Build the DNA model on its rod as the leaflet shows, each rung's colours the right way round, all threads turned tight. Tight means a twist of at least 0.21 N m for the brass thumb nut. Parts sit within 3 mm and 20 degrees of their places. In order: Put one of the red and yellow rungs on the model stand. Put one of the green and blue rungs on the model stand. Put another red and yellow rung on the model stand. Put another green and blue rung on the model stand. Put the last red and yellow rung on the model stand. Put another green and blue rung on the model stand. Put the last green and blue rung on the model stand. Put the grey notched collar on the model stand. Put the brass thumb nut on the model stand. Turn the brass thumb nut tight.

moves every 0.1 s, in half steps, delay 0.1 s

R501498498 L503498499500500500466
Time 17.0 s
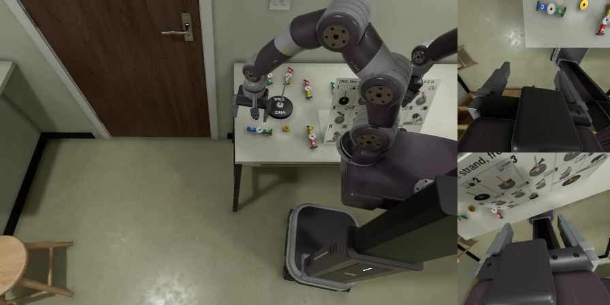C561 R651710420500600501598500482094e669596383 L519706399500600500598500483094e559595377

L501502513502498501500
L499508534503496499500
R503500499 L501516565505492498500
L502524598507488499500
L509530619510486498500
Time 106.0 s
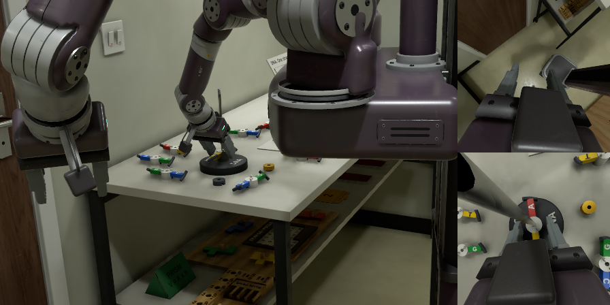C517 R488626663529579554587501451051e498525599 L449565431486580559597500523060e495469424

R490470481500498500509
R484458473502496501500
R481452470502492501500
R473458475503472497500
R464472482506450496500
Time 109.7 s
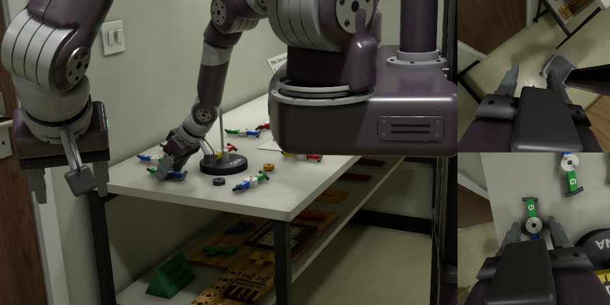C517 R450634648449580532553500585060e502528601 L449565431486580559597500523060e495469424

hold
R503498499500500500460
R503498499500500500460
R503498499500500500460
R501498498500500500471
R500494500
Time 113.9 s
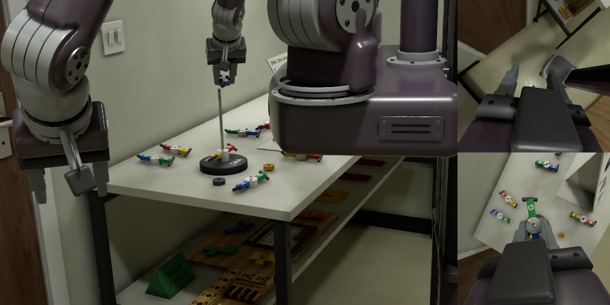C517 R492577664490580559599503512030e516473597 L449565431486580559597500523060e495469424

R491502497499500504500
R492502497
R492502497499500502500
R496504499
R500506500
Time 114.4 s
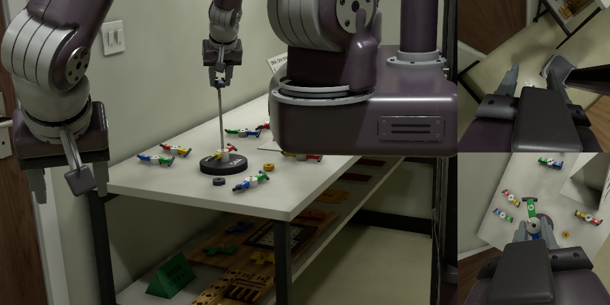C517 R489578664489580558599505512030e515475597 L449565431486580559597500523060e495469424

R503508499
R503508499
R501508498
R501510498
R503510499
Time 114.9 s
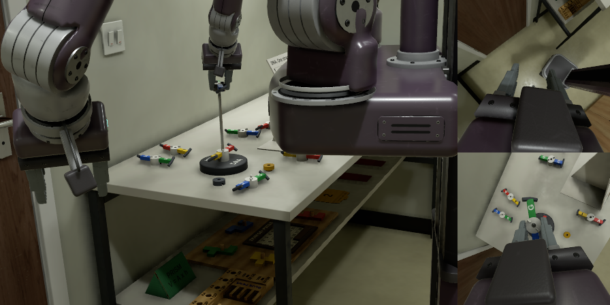C517 R488581664489580558599505512030e514476598 L449565431486580559597500523060e495469424

R505508498
R505508498
R504510500
R504510500
R504510500
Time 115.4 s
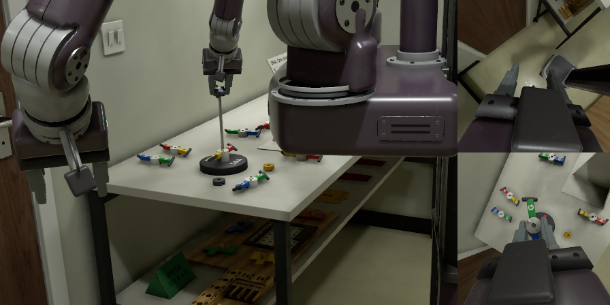C517 R488584664488580558599506512030e514479599 L449565431486580559597500523060e495469424

R504512500
R504512500
hold
hold
hold
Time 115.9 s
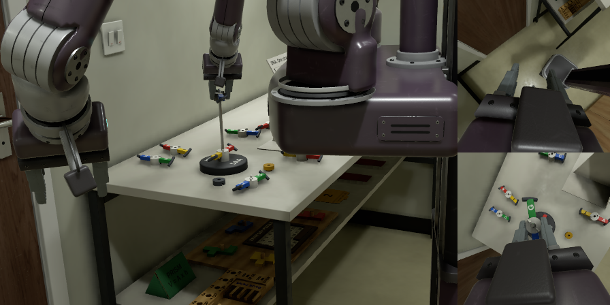C517 R488587664488580558599505512030e513481599 L449565431486580559597500523060e495469424

R503518499500500494500
R501538498502500490500
R501556498
R500566500501500498500
R501570498
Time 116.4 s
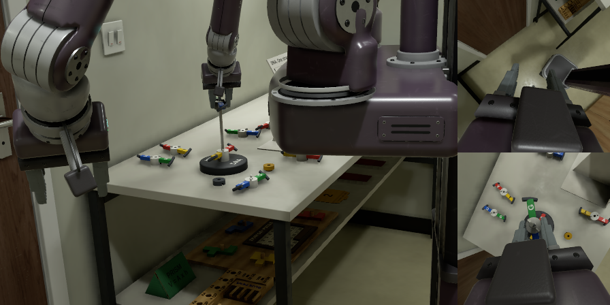C517 R488594664492581559599501512030e511487601 L449565431486580559597500523060e495469424

R501570498
R501570498
R503568499
R503556499
R501544498
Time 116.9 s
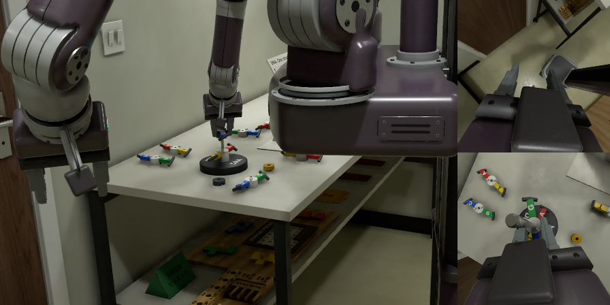C517 R488615664492581559599501512030e508507605 L449565431486580559597500523060e495469424

R501530498
R501518498
R503506499
hold
hold
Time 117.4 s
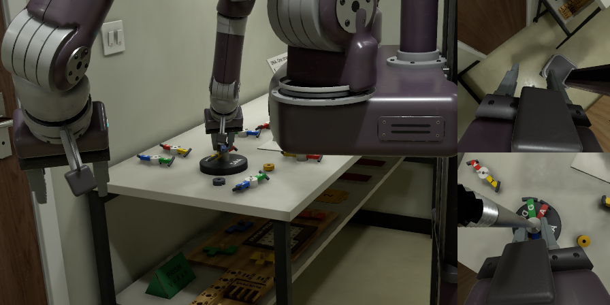C517 R488621664492580559599501512030e508512605 L449565431486580559597500523060e495469424

R501502496500500500521
hold
R503502499498500499500
hold
hold
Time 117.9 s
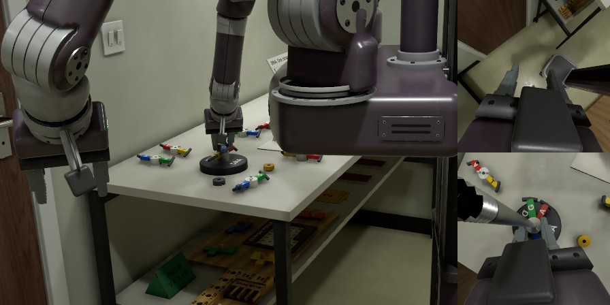C517 R488621664492580559599501512030e508512605 L449565431486580559597500523060e495469424

R503500499
hold
hold
R503488492
R504474484
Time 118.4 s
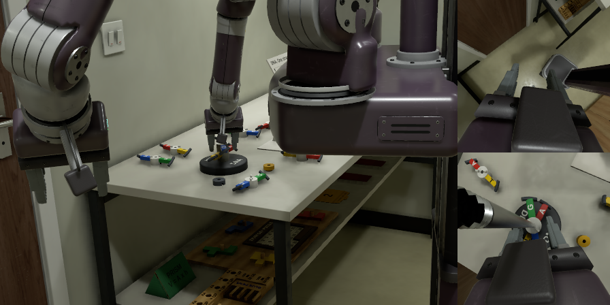C517 R488622664492581559599500512051e508511605 L449565431486580559597500523060e495469424

R506462477502498501509
R512454473
R527458480500492500500
R548470496501480498500
R564488511501472498500
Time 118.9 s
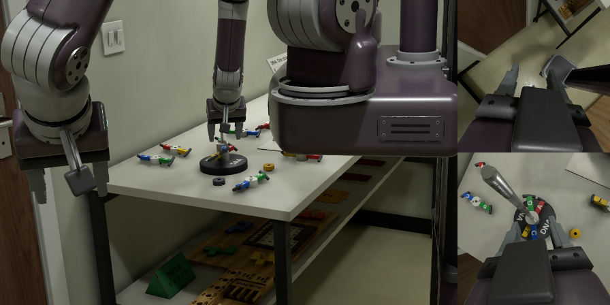C517 R491613659490580559599501515060e509502603 L449565431486580559597500523060e495469424

R568506518499468502500
R569514521499466502500
R570516517499466502500
R571514515499466502500
R574512512500464504500
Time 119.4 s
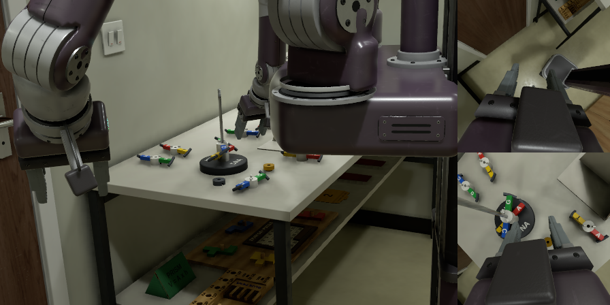C517 R509614663474580554590501543060e530502611 L449565431486580559597500523060e495469424

R577512511501462503500
R577510511503462503500
R581508511503462503500
R585508508506462502500
R584510503504464500500
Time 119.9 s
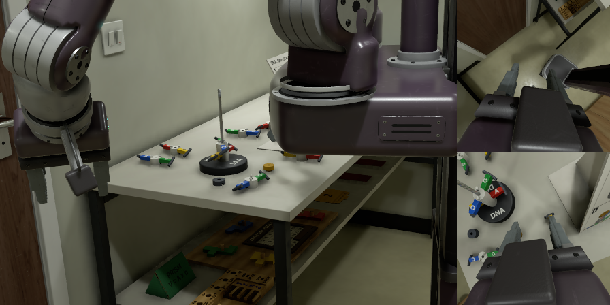C517 R529617667455578543571503571060e554508616 L449565431486580559597500523060e495469424

R580514497503466497500
R566520494500472496500
R544526495498478495500
R524526498500486496500
R506522500
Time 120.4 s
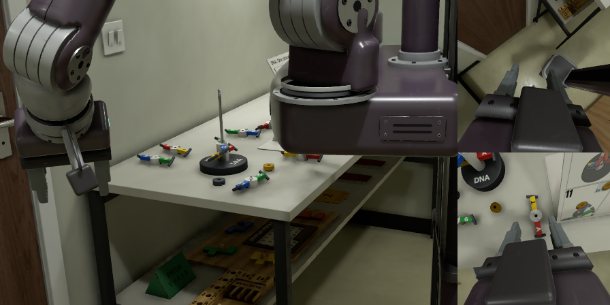C517 R549623667446579529547501588060e571520615 L449565431486580559597500523060e495469424

R495514502501498498500
R493508502
hold
hold
hold
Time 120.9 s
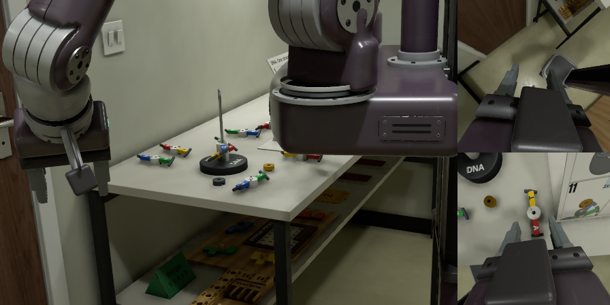C517 R549626668446579528546500589060e570523615 L449565431486580559597500523060e495469424

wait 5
R498498499
hold
hold
hold
R487508506500500500489
R476518513
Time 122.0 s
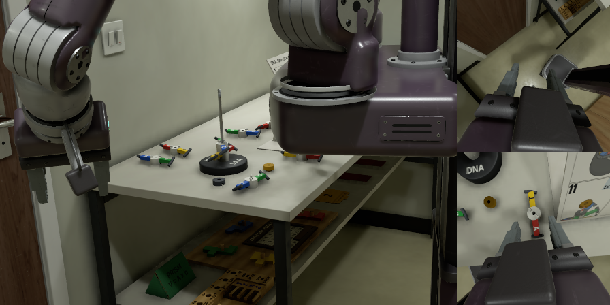C517 R548627668446579528546500589060e569524615 L449565431486580559597500523060e495469424

R474524514
R474526514
R481522510
R488516504
R495506502500502500500
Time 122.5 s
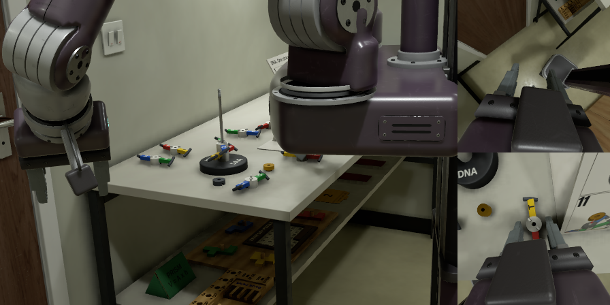C517 R542633671446580527545500589049e565531615 L449565431486580559597500523060e495469424

R498500499
hold
hold
hold
R501498498500500500460
R501498498500500500460
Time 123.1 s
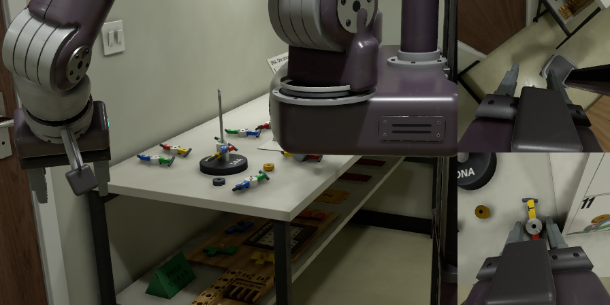C517 R541634672446580528546500589049e565533615 L449565431486580559597500523060e495469424

R501498498500500500463
hold
R498488499
R497472501
R489448502
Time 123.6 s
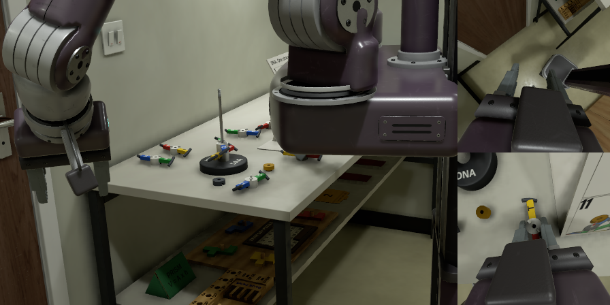C517 R541631672446580528546500589030e565530616 L449565431486580559597500523060e495469424

R474424501499502502500
R455408501497506503500
R437404498496510505500
R422406497495512507500
R417410495496512505500
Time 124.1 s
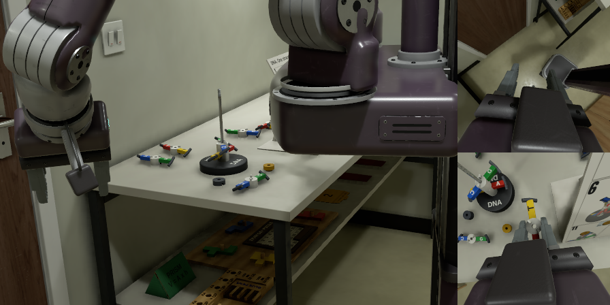C517 R528609673446579530553504585030e556506617 L449565431486580559597500523060e495469424

R415410492498512506500
R416410491499514504500
R418412491499514502500
R420412492501516498500
R429422491501516496500
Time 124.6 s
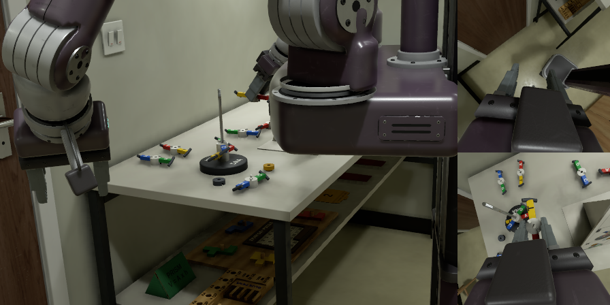C517 R506586671450578537564505577030e540484611 L449565431486580559597500523060e495469424

R440436489502514494500
R455452490502512494500
R466466489501510496500
R476480491501508498500
R483494494501506498500
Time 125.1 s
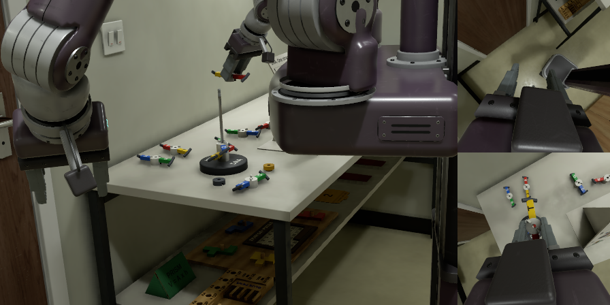C517 R494575669457579543572501569030e531474603 L449565431486580559597500523060e495469424

R489504494
R495506496
hold
hold
R503498497
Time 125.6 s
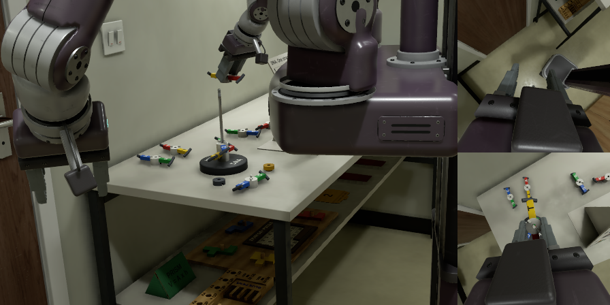C517 R492576668458580544573500568030e529475603 L449565431486580559597500523060e495469424

hold
hold
hold
hold
hold
R503498499
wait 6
R500498496
R496500494501502498500
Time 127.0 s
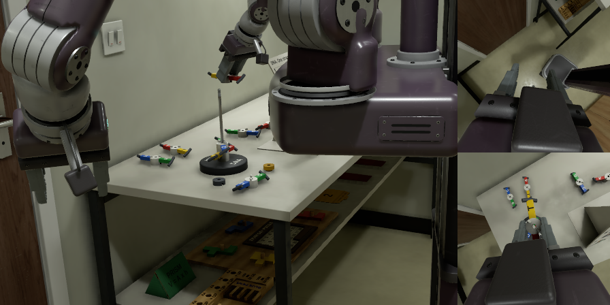C517 R493576668458580544573501568030e529475603 L449565431486580559597500523060e495469424

R495502492499502497500
R493500491499500497500
R493502491499500497500
R493502491498500499500
R493500491496500499500
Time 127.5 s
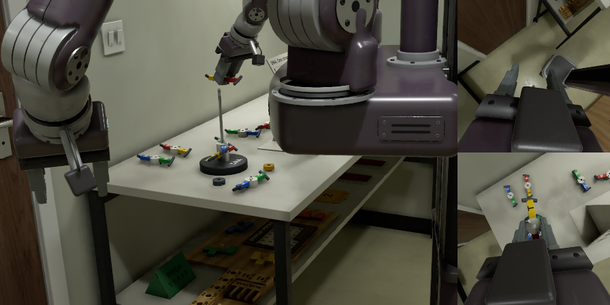C517 R491577666461581543574500568030e527475602 L449565431486580559597500523060e495469424

R495500492
R495502492499500497500
R493502491499502497500
R493500491499502497500
R494502493
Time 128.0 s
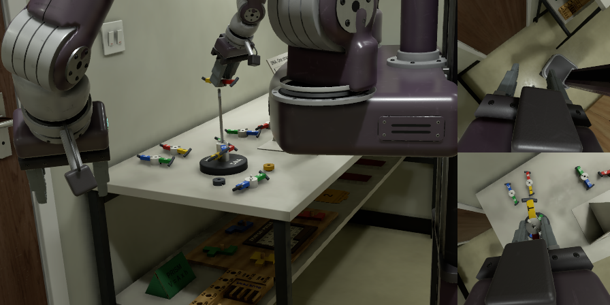C517 R488578664463583542574500567030e525475602 L449565431486580559597500523060e495469424

R496504494498500499500
R500506496
R501508498
R503508499
R503508499
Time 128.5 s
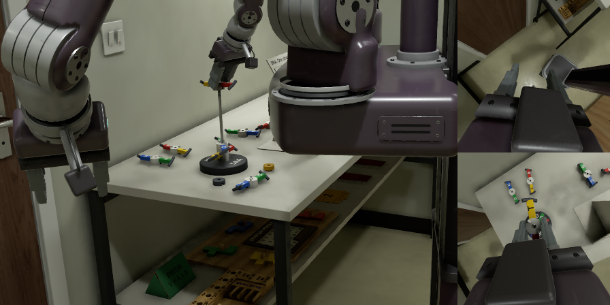C517 R487581664463583541574500567030e524476602 L449565431486580559597500523060e495469424

R503508499
R501510498
R500510500
R500508500
R499508502
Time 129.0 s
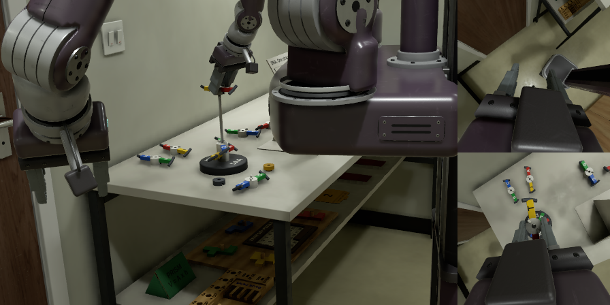C517 R487583664463583541574500567030e524479603 L449565431486580559597500523060e495469424

R499510502
R497512501
R497512501
R497510501
R499508502
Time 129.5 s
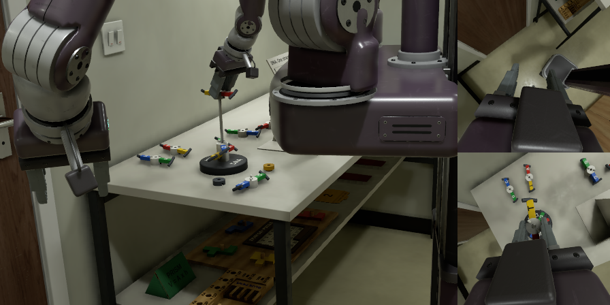C517 R487586664463583541574500567030e523481604 L449565431486580559597500523060e495469424

R499504502
hold
hold
R501514498505500504500
R501530496508500507500
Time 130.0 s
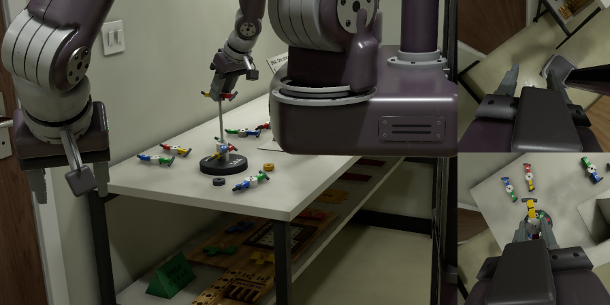C517 R487588664462582542574500567030e523483604 L449565431486580559597500523060e495469424

R503546497507500505500
R503556497
R503562497
R503562499
R503560499
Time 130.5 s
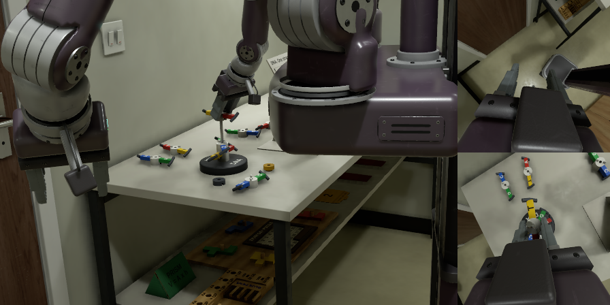C517 R487604664461580544574499567030e523497606 L449565431486580559597500523060e495469424

R501556496
R501548496
R503538497
R503524497
R501514496
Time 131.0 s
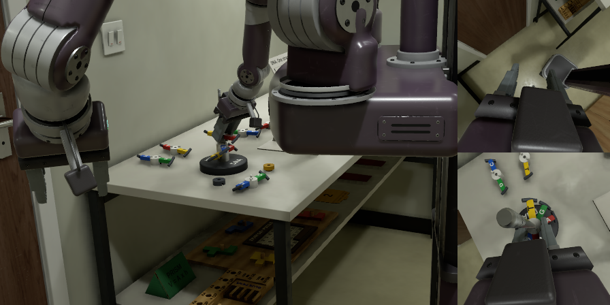C517 R488616664460580545574499567030e522508608 L449565431486580559597500523060e495469424

hold
R503502497
hold
hold
R501500496
R501498496498500499520
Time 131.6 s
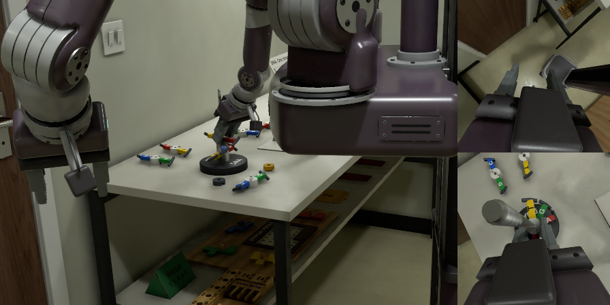C517 R487616664460580545574499567030e522509608 L449565431486580559597500523060e495469424

hold
hold
R503498499
R503496497
R509482493502500501500
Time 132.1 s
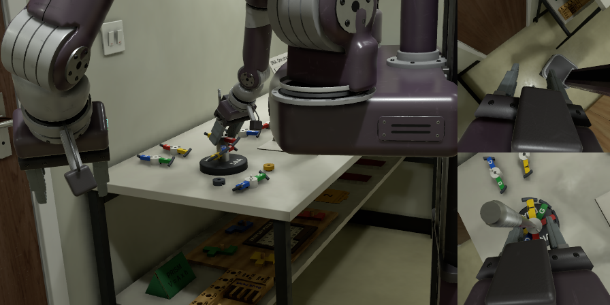C517 R488616664460580544574500567050e522508608 L449565431486580559597500523060e495469424

R516468485502500501510
R523456479
R530448471
R551436459499502502500
R572430448499506502500
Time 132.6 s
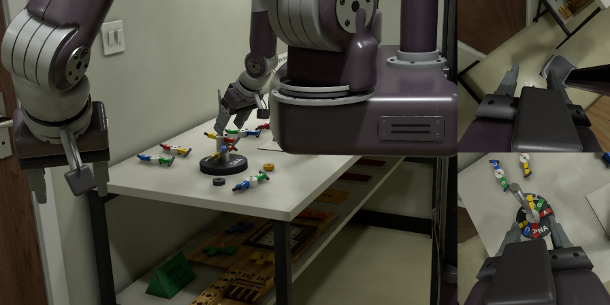C517 R493606658460580545574499567060e525499606 L449565431486580559597500523060e495469424

R586430444499508502500
R586436446499508502500
R569450457498506499500
R550466469498504499500
R531478479498504499500
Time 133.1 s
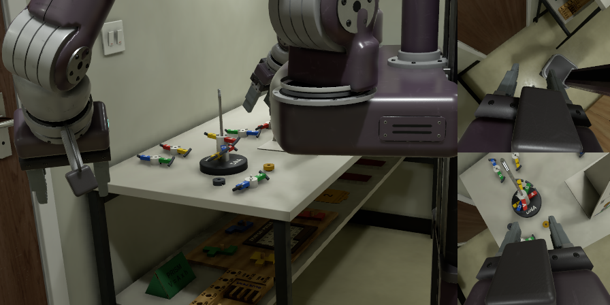C517 R514590645463580548579500562060e540478598 L449565431486580559597500523060e495469424

R520486486
R512492491
R508494495
hold
hold
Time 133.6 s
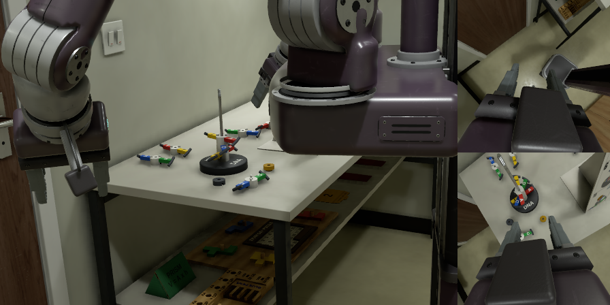C517 R518588643463580548579500561060e542475596 L449565431486580559597500523060e495469424

hold
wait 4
B496500499
R500500500 B486499496
R503498499 B471498492
B457498488
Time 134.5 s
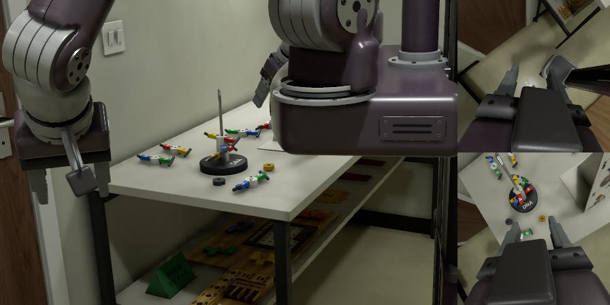C517 R521588643464580548580500560060e549475595 L451566431487580559597499522060e501469424

B447497486
B443497484
B444497485
R494500500501500498500 B451498486
B462498490
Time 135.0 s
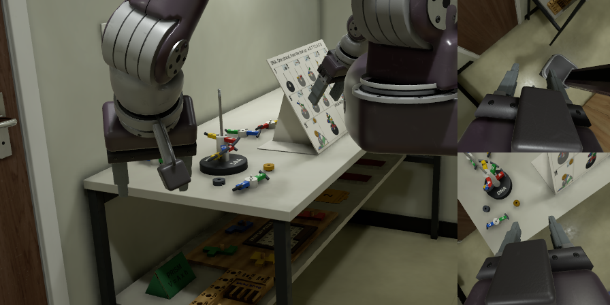C517 R560588638466580550583501556060e582475590 L478565431489580560599500517060e525469421

B477499493
B492498497
B499494499
B499487499
B498479498
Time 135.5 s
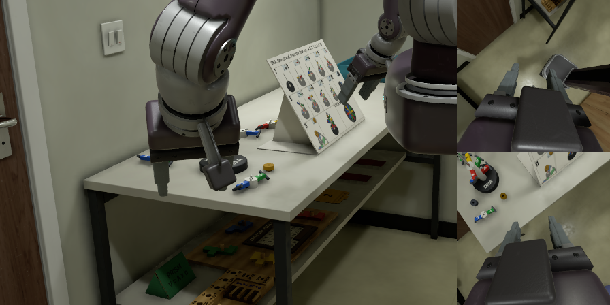C517 R570587637468580551584500554060e589475589 L484565431491580560599500515060e530469421

B496470497
B494462496
B493455495
B493449494
B493443493
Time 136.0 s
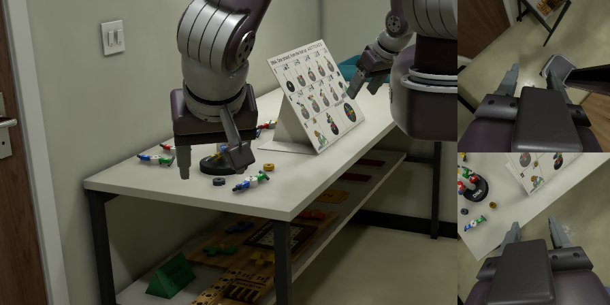C517 R581588656468580551585500553060e602475609 L493565451491580560599500514060e539469443

B492439492
B491435492
B491432492
B490430492
R502500500 B490429492
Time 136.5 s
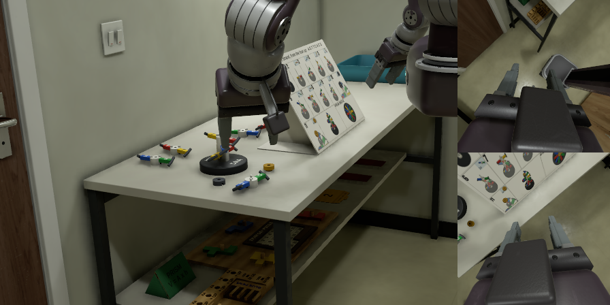C517 R601588687470580552586500550060e621475641 L507565485493580560599500511060e554469476

B490430492
B491432492
B491435492
B492437493
B492442494
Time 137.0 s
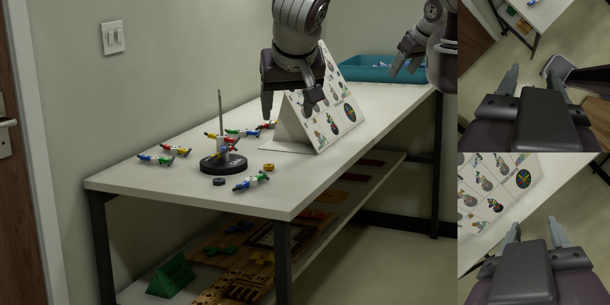C517 R624588720471580553588500548060e642475673 L524565521495580560600500508060e570469510

B493447494
B494454494
B495460495
B495468496
B496475497
